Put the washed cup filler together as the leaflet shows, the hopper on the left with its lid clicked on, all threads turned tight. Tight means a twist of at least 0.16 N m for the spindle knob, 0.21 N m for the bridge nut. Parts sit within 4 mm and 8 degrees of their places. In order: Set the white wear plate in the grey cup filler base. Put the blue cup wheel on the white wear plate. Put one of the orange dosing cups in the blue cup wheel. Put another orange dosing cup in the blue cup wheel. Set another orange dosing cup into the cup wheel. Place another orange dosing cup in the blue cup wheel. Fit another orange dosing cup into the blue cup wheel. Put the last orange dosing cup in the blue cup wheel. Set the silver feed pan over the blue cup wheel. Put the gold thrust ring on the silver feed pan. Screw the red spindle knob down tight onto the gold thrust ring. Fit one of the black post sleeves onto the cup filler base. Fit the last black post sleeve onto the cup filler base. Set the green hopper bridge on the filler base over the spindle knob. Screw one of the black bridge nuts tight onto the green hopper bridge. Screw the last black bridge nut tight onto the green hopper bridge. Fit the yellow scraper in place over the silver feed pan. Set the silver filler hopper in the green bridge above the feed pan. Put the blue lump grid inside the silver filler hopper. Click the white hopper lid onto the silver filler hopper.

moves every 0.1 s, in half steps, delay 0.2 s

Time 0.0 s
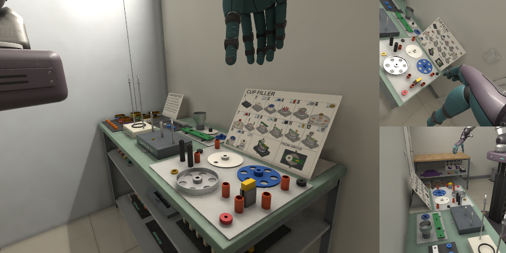C515 R521493344500600500555500583096t515488623i521606624m504606625r487607622l472604602e445381318

hold
B502503498
R497500500 B506510494
R497500503 B511521489
B517531483
R496498507 B522540478
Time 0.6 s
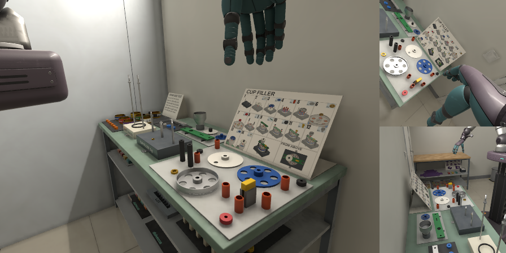C515 R521493345500600500556500583096t515488623i521606624m504606625r487607622l472604602e444381319

B526547474
B529552471
B531555469
B532557468
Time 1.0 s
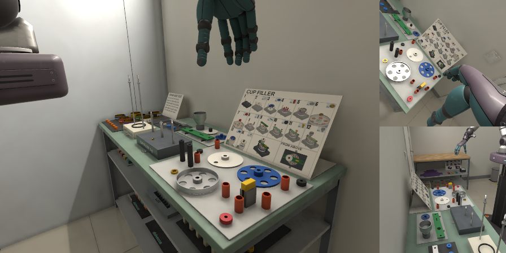C515 R513493355500600500561500579096t515488623i521606624m504606625r487607622l472604602e435381334

B532557468
B531554470
B528550472
B525544475
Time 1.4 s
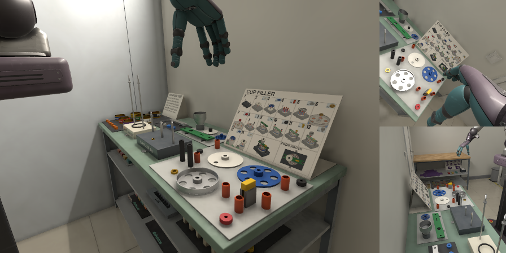C515 R502493370500600500568500573096t515488623i521606624m504606625r487607622l472604602e423382356

B520536479
B515527485
B509518490
B504508496
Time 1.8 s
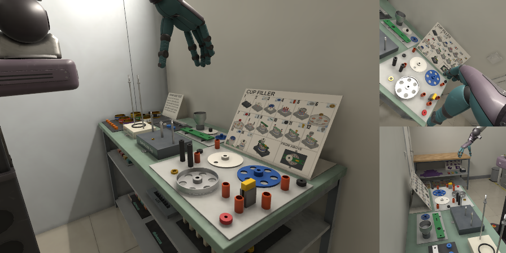C515 R495493385500600500574500567096t515488623i521606624m504606625r487607622l472604602e415381375

hold
hold
hold
hold
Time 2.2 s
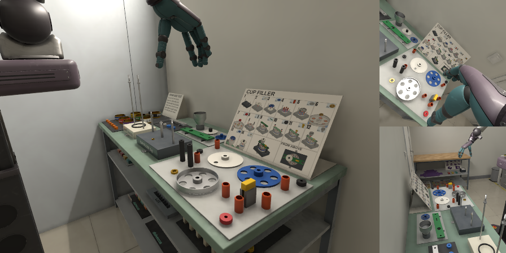C515 R494493386500600500575500566096t515488623i521606624m504606625r487607622l472604602e413381380

hold
R499502501
R500510500e500510500
R499522499e500522500
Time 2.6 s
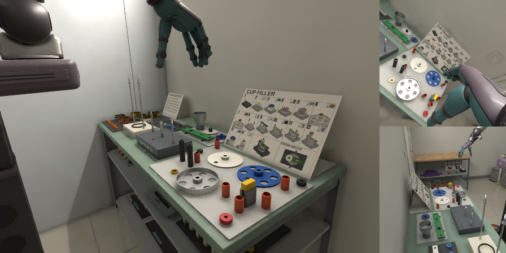C515 R494493386500600500575500566096t515488623i521606624m504606625r487607622l472604602e413381380

R497536500e499538501
R499548501e500548500
R499562501e503558494
R499568501e506562492
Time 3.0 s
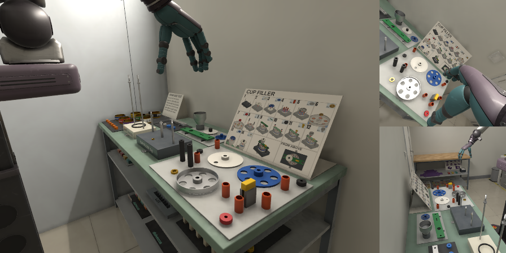C515 R494497386500600500575500566096t515488623i521606624m504606625r487607622l472604602e414384380

R499564501e503560494
R500558500e501558499
R500556500e500556500
R499554501e499556501
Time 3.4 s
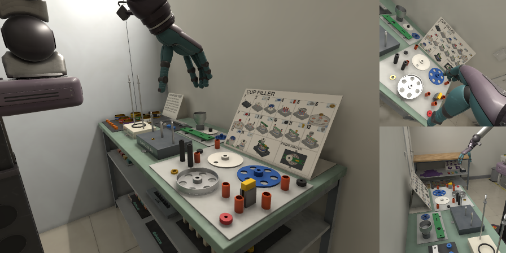C515 R494507386500600500575500566096t515488623i521606624m504606625r487607622l472604602e414394379

R497554500e499556501
R497554500e499556501
R497554500e499556501
R500554500e499556501
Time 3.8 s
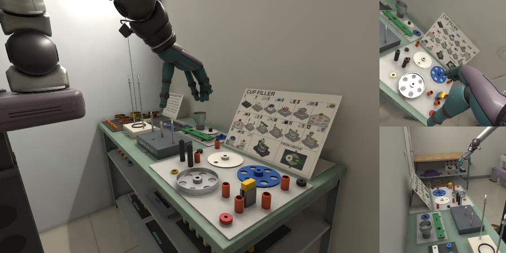C515 R494517386500600500575500566096t515488623i521606624m504606625r487607622l472604602e414403379

R500556500e500556500
R500556500e500556500
R499556501e500556500
R499556501e500556500
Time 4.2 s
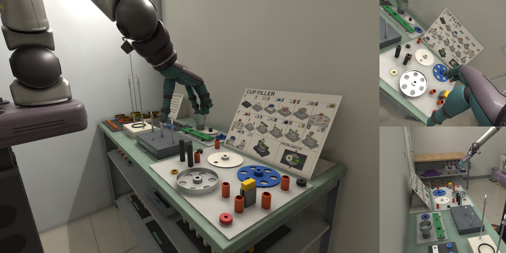C515 R494526386500600500575500566096t515488623i521606624m504606625r487607622l472604602e414412379

R499554501e499554501
R499546501e496552507
R499534501e494542508
Re494526508
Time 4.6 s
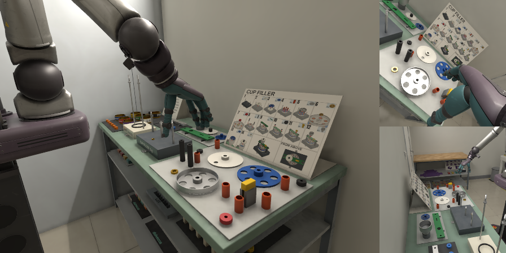C515 R494535386500600500575500566096t515488623i521606624m504606625r487607622l472604602e414421379

hold
R499502499
hold
hold
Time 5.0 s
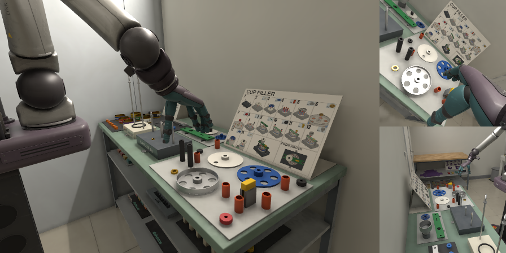C515 R494538386500600500575500566096t515488623i521606624m504606625r487607622l472604602e413426380

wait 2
Rr500499500
Ri501500500m501500500r500480501l501492504
Ri502500500m502500500r501448487l503463506
Ri502500500r502438457l507439486
Rr502458447l506447460
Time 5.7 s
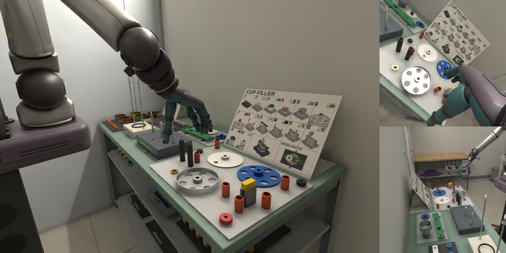C515 R494538386500600500575500566096t515488623i522605624m504606625r487594623l472599605e413427380

Rr502486461l505474456
Rr501499487l501496474
Rr500500498l500500491
R500500503t500505501i500493501m500494500r500500497l500500495
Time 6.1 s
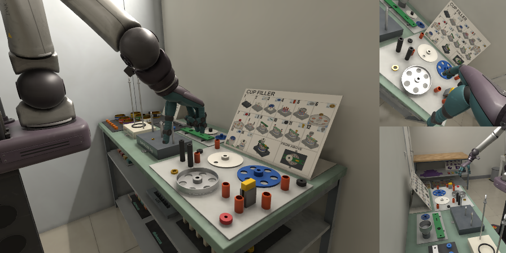C515 R494538386500600500575500566096t515488623i523606624m506606625r490540569l479538567e413427380

R508498514t500512501i500485501m500488500
R519498532t500513501i501486501m500488500
R535510558t500513500i501489500m500488500
R547524579t500512500i500489500m500488500
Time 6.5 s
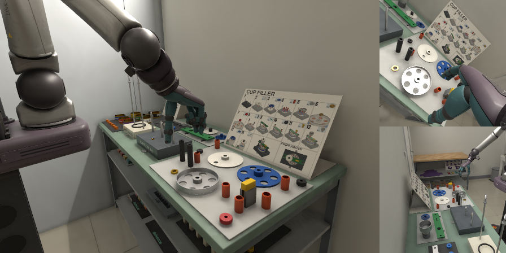C515 R494538387500600500575500566091t515493624i523597626m506600625r490540567l479539561e413427380

R558540599500498500500t500506500i500496500m501489500
R563550608t500506500i500496500m501495500
R567558612m500499500l500500499
R567564612t500514499i499493499m500495499r500501498l500501498
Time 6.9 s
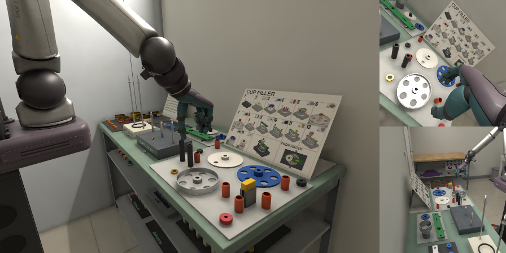C515 R502542400499600500575500567061t515508624i524584626m506584625r490540566l479539560e420428380

R567566612t500504500i500498500m500497500r500501500l500500499
R566568614500498497500t501513499i500493500m500492499r500501498l500500498
R565570612t500495500i500502500m500501500r500500501l500500501
R565572609
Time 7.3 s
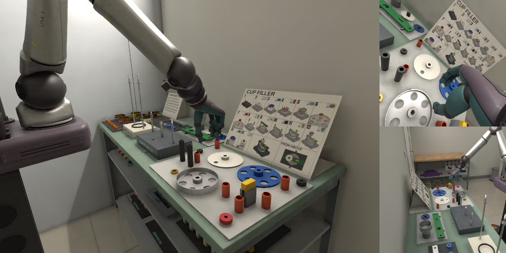C515 R512551415499600500574501567047t515518624i523579625m506580625r490540565l478539559e435435382

R563574608i500504500
R563576605500498500500
R558578599
R551576586
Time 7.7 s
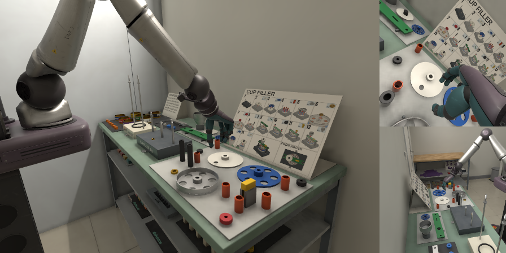C515 R524564435500600500574500568053t515513624i523581625m506581625r490540566l478539560e452445389

R535568563
R520554539
R509534519
hold
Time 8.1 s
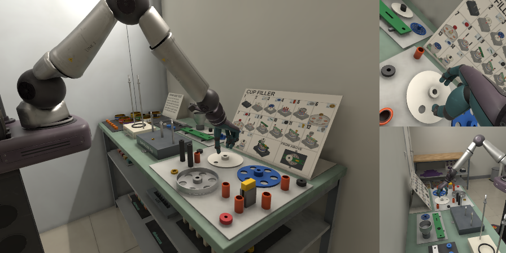C515 R532577449499600500573501568053t515513624i524581625m506581625r490540566l478539560e464456399

R500506503
hold
hold
hold
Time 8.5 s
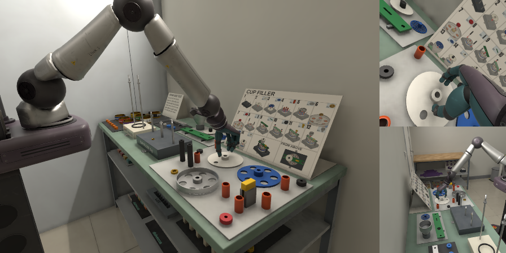C515 R533580450500600500573500568053t515513624i524581625m506581625r490540566l478539560e467461400

hold
hold
R497496497
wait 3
R497498500
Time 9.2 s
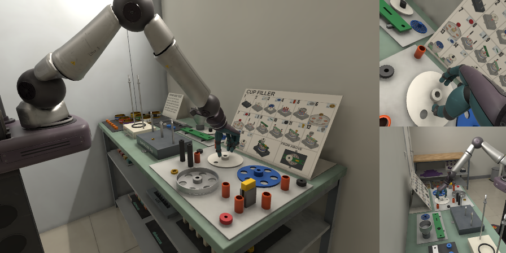C515 R533580450500600500573500568053t515513624i524581625m506581625r490540566l478539560e467461399

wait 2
R497514500t500506500i500495500m500496500
R497526500500500497500
R497532500i500495500m500496500
R497524500t500504500i500495500m500496500
R497514500i500495500m500496500
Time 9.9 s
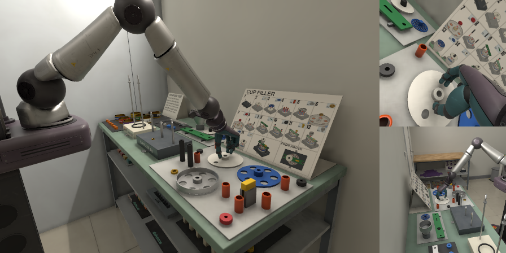C515 R533582450500600500573500568046t515517624i524578625m506578625r490540566l478539560e468462399

Rt500503500i500495500m500496500
Rt500503500i500495500m500496500
Rt500503500i500495500m500496500
Rt500503500i500495500m500496500
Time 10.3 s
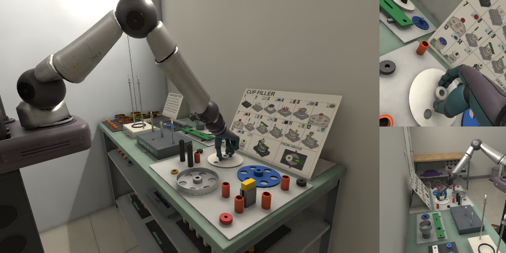C515 R533585450501600500573499568036t515521624i524571625m506573625r490540566l478539560e469465397

Rt500504500i500495500m500496500
Ri500497500m500496500
Rt500504500i500500499m500496500
Rt500499500m500496500
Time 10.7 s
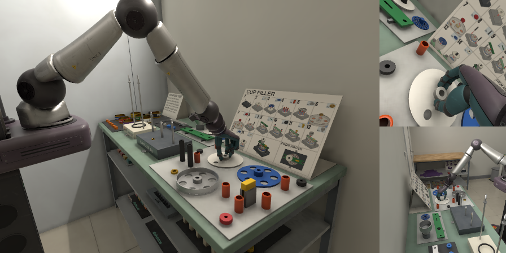C515 R533585450501600500573499568028t515524624i524566626m506568625r490540566l478539560e469465397

Rt500503499i500496499m500499499
R497490500t500509498i499493499m500497498r500500498l501500498
R497474500t501512497i499493499m500497498r500500497
R497446500m500496499l501501497
R496416504t501512497i499493498r500500497
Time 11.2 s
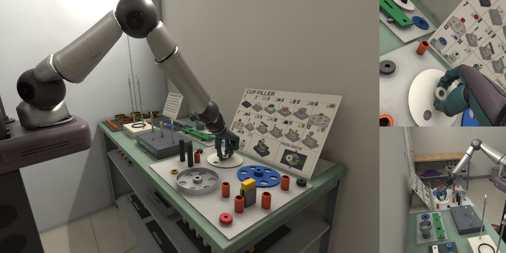C515 R533585450501600500573500568027t515524624i524565625m506566625r490540566l478539560e469465397

R487390510t501513497i499492498m500495498r500500497l501500498
R474376519t501514497i499491498m499494498r500500497l500500498e432402553
R457374530r500500497l500500498e420400559
R444378542t502515496l500500498
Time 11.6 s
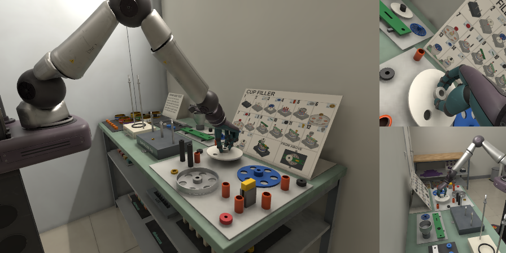C515 R533576450501600500573499568025t515526624i524565625m507566625r490541562l479540556e464456400

R429390553m500494498r500501497l500501498
R418402561
R407416568500502500500
R400430572i498490497r499501498l500501498
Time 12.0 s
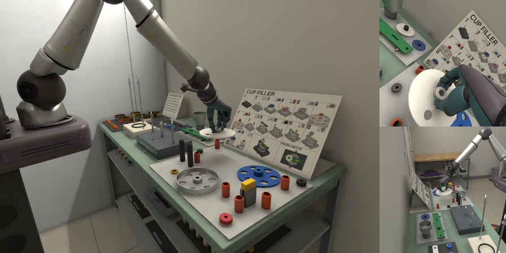C515 R525555457501600500573499568024t515526624i524565626m506565625r491541559l479540553e450440409

R395442575
R390454579
R389466580
R387474582
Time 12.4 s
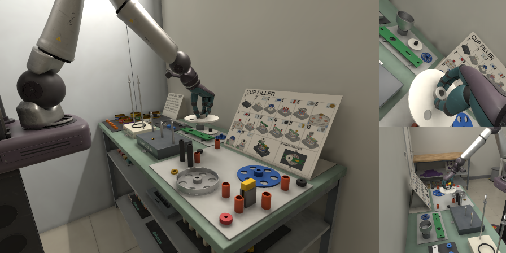C515 R509543468501600500574499568024t515526624i524565626m506565625r490542556l478542551e435430417

R387484582500502500500
R386492583
R386504583
R387516584
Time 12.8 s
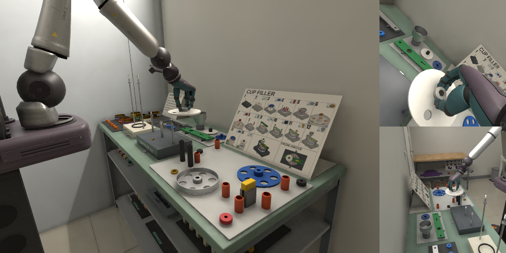C515 R491538481501600500574499567024t515526624i524565626m506565625r490542556l478542551e421425425

R394528578
R406544569
R426552553500500500500
R454552533
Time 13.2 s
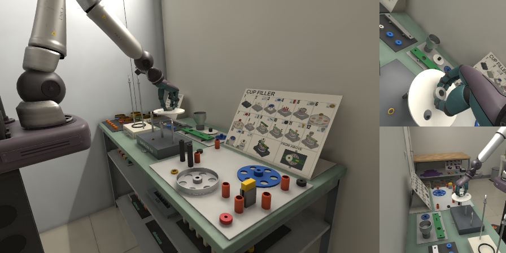C515 R474541495501600500575499567024t515526624i524565626m506565625r490542556l478542551e408424436

R476542515
hold
hold
hold
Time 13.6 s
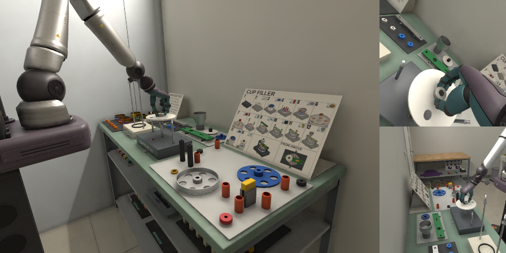C515 R464549502501600500575499567024t515526624i524565626m506565625r490542556l478542551e406427445

hold
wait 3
R502498496
hold
hold
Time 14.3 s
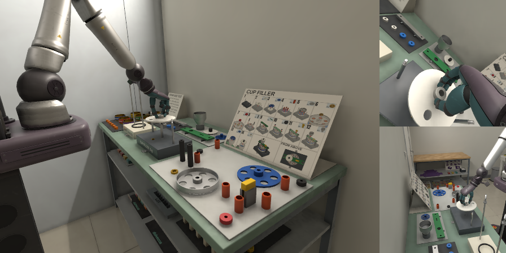C515 R464550502501600500575499567024t515526624i524565626m506565625r490542556l478542551e407428446

Rt501514497i499489497m500495499r500501500
hold
hold
hold
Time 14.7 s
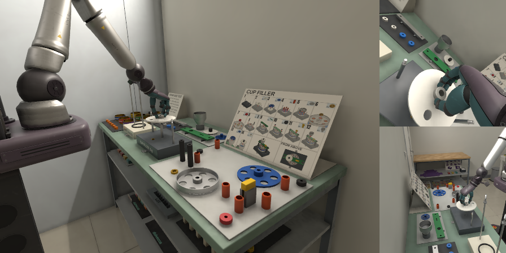C515 R464551502501600500575499567024t515526624i524565626m506565625r490542556l478542551e407428446

R499500496502504496500
R497504494502506490500
R496514496
R499526496
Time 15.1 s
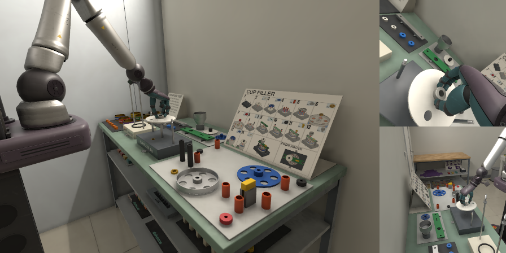C515 R464551502502600500575499566024t515526624i524564626m506565625r490543556l478542551e407428446

R500532497
R500536497
R500542497t503515496i498490496
R499552496
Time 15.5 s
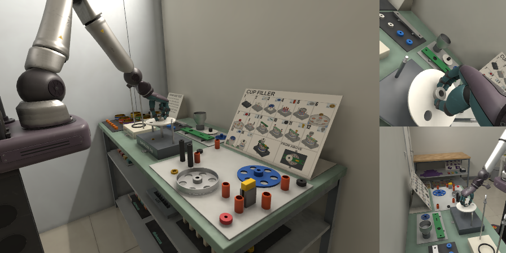C515 R464553502505600500576496565024t515526624i524564626m506565625r490543556l478542551e407429449

R500566497e558536533
R500572497e563542537
R500562497e553540533
R497546497e537530525
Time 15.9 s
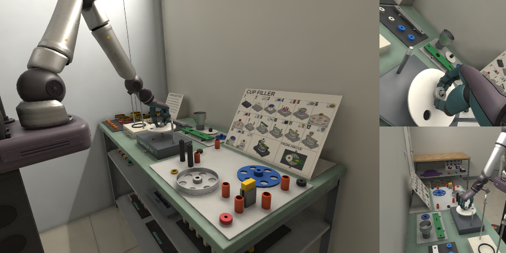C515 R464563501505600500576496565024t515526624i524564625m506565625r490543556l478542551e414433454

R497526497e521520513
Re510510507
hold
R500498497
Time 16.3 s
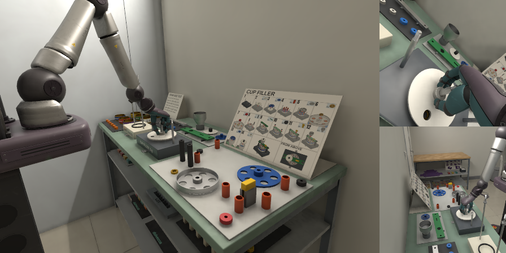C515 R464571502505600500576496565024t515526624i524564625m506565625r490543556l478542551e421439458

hold
hold
R501498499497500500500
R503498500494500500500
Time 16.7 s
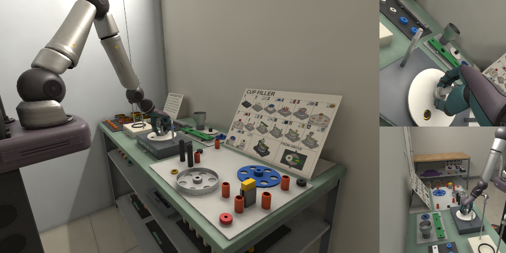C515 R464572501505600500576496565024t515526624i524564625m506565625r490543556l478542551e421439458

R503500500
R501502499
R500506497497500500500
R500506497
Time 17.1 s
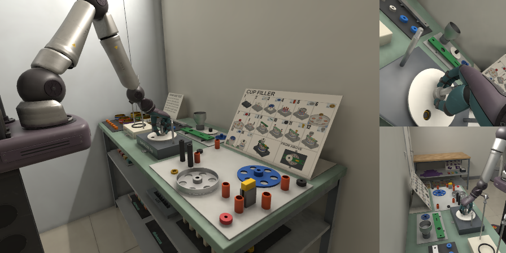C515 R464572502505600498576497565024t515526624i524564625m506565625r490543556l478542551e420439460

R500504497
hold
hold
hold
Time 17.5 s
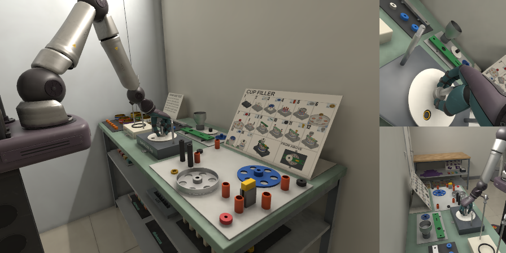C515 R464573502505600497576498565024t515526624i524564625m506565625r490543556l478542551e419440461

Rt501507498i499494498m500498499
R499494499t499500500i500499500m500499500
R499480499t500498500i500502500m500502500
R500458497t500497500i500505500m500505500
R502428496t500491500i500512500m500513500r500499502l500499501
R507402490t500490500i500513500m500513500r500497503l501497503
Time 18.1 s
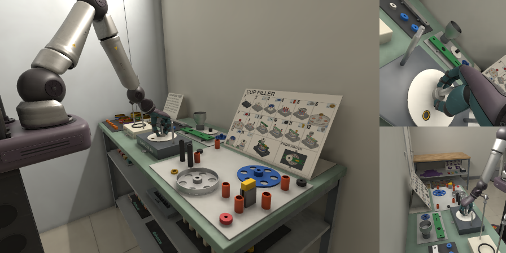C515 R464572502505600497576498565028t515523624i524565625m506566625r490543556l478542551e419440461

R520386478t500493500r500498506l500499504
R538382461501502501500t500498500r500499504l500499503
R561396440501504501500r500500503l500501504
R577416422501506501500r500500502l501499504
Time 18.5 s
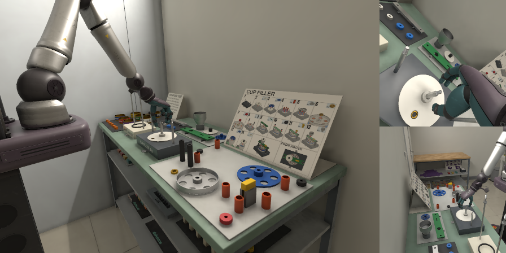C515 R466557500506600497576498565050t515514624i524579625m506579625r490540560l478540554e410432453

R592440408501506501500r500500502l501499504
R598460402501506501500r500500502
R601478400501506501500r500500502
R601490400501508501500r500500502
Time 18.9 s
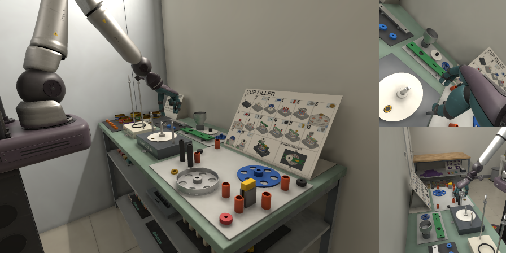C515 R478544488505600498578498563050t515514624i524579625m506580625r490540563l479539559e410425439

R602500398501508501500
R603508397503508500500
R605516396503508500500
R605520396503508500500
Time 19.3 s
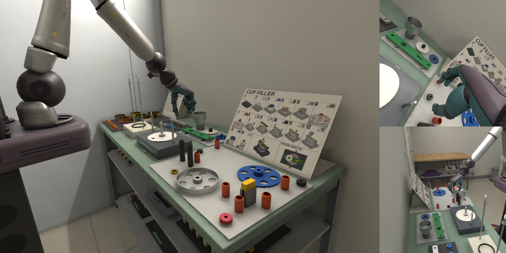C515 R493543475504600498580498560050t515514624i524579625m506580625r490540565l479539560e422425425

R603526397501508501500
R602530398501506501500e574542430
R601536400501506501500e573548434
R599540401501506501500e571554436
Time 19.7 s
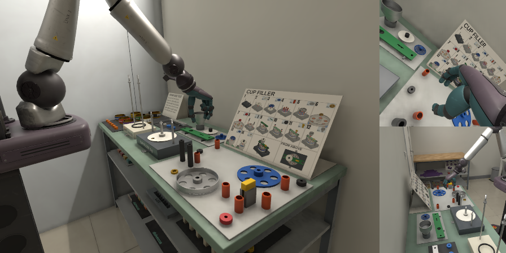C515 R512546457503600499583499556050t515514624i524579625m506580625r490540566l479539560e435429412

R598546400501508501500e568558438
R598548402501508501500e568564441
R596552404e567570445
R593556407503506500500e565574450
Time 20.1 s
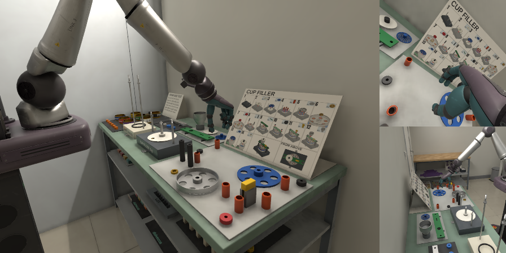C515 R526552443501600499584499554050t515514624i524579625m506580625r490540566l479539560e447438402

R592564408501506499500e562582452
R589568411500508500500e561588456
R580574419e556590461
R567576431500506500500e552590468
